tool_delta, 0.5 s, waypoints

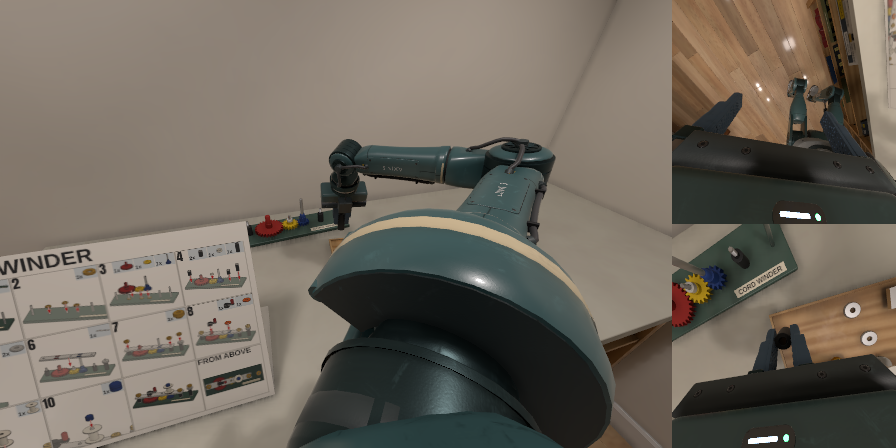R 14 389 597, -4 95 31, 99 1 10, 19. L -374 155 -242, 0 100 0, 41 0 91, 110. Base. Head -66 34. Camera 493, 0 56 83, 100 0 0

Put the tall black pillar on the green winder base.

R653503519500500500490 L500500500 B500500500
